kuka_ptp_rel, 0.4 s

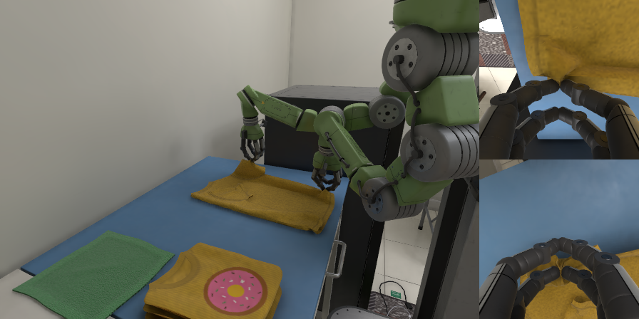R joints -6 14 49 47 112 146 -39, 600 -189 91, -3 -16 -99, -95 30 -2, 0, tips 18 -4 147, 18 5 147, -18 9 144, -18 -7 145. L joints -52 -25 48 94 146 127 8, 292 -131 49, -1 -31 -95, 100 -4 0, 0, tips 18 8 145, 18 -8 144, -18 -5 144, -18 5 144. Torso joints 693. Base. Camera 182 823 488, 40 -85 -35, -90 -43 -1

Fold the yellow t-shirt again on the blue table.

R: PTP_REL {A1 -3.54, A2 0.03, A3 1.83, A4 -0.84, A5 -1.31, A6 -0.17, A7 -3.55}
L: PTP_REL {A1 2.41, A2 -2.69, A3 -0.19, A4 3.49, A5 2.66, A6 -1.01, A7 -1.11}
